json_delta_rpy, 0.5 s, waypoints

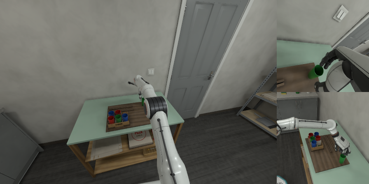R 878 -14 159, -1 1 -100, 78 -63 -1, 61, tips 21 25 177, 34 107 178, 9 107 178, -14 57 94, -31 55 85. Camera 32 145 770, 84 -11 -54, -13 -99 0

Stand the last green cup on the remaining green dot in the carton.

{"arm": {"position": {"x": 22.8, "y": -20.3, "z": -11.9}, "rotation": {"roll": -0.6, "pitch": -0.8, "yaw": -1.1}, "grip": 0.45, "thumb": {"thumb_x": 0.2, "thumb_y": -0.3, "thumb_z": 0.0}, "index": {"index_x": 0.0, "index_y": 0.5, "index_z": 0.0}, "middle": {"middle_x": -0.1, "middle_y": 0.3, "middle_z": -0.1}, "ring": {"ring_x": -0.2, "ring_y": 0.3, "ring_z": -0.6}, "little": {"little_x": 1.1, "little_y": 0.0, "little_z": -0.1}}}
